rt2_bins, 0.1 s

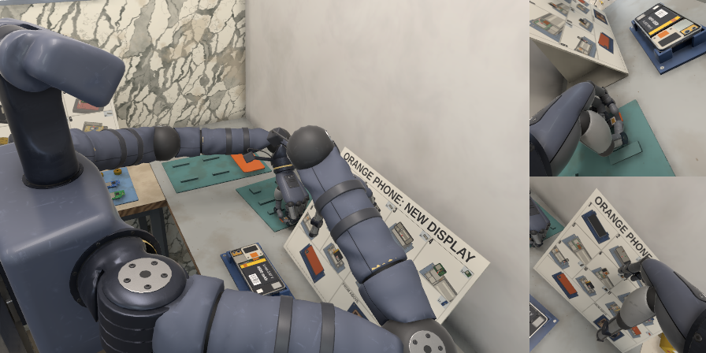R 476 -181 237, 0 0 -100, 100 0 0, 96, tips 15 -12 123, 21 106 124, 4 106 125, -13 107 122, -28 104 102. L 588 85 6, -14 2 -99, 14 99 0, 4, tips 18 -33 107, 18 -61 108, 6 -43 74, -10 -40 66, -21 -39 60. Base. Camera -48 -591 749, 54 65 -54, 78 -63 2

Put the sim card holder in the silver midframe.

0 128 128 128 128 128 128 0 128 128 128 128 128 128 128 128 128 128 128 128 128 128 128 128 128 128 128 128 128 241 128 126 127 128 128 128 128 128 127 128 128 126 128 128 127 128 128 128
